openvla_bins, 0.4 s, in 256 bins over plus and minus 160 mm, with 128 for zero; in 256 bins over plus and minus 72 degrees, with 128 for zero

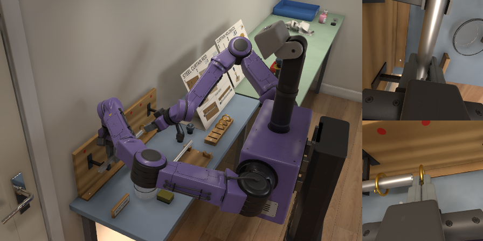R -134 29 1579, -71 32 63, 46 -48 75, 5. L -250 138 1440, -4 83 55, 89 28 -36, 21. Base. Camera 1073, 4 -83 -55

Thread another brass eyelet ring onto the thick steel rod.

112 144 104 128 128 128 1 128 128 128 128 128 128 0 128 128 128
